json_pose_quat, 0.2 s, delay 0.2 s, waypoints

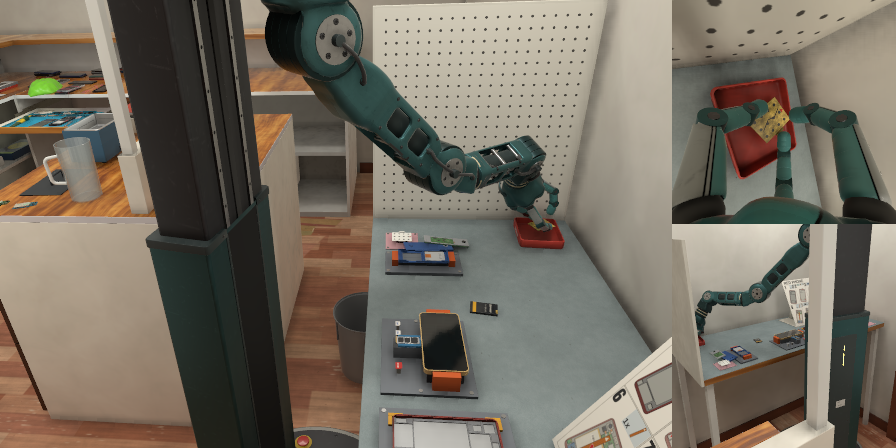R 473 508 55, 56 36 -74, 78 -53 33, 35, tips 0 -30 152, 14 8 147, -27 15 152. Base. Camera 316 -682 629, -27 84 -47, 96 28 -4
{"arm": {"position": [0.473, 0.508, 0.055], "rotation": [0.011, -0.799, -0.483, -0.359], "gripper": 0.035, "thumb": [0.000, -0.030, 0.152], "index": [0.014, 0.008, 0.147], "middle": [-0.027, 0.015, 0.152]}, "base": [0.000, 0.000, 0.000]}

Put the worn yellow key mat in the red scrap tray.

{"arm": {"position": [0.476, 0.510, 0.039], "rotation": [0.024, -0.789, -0.504, -0.352], "gripper": 0.021, "thumb": [0.000, -0.020, 0.149], "index": [0.013, 0.008, 0.147], "middle": [-0.013, 0.008, 0.147]}, "base": [0.001, 0.000, 0.000]}
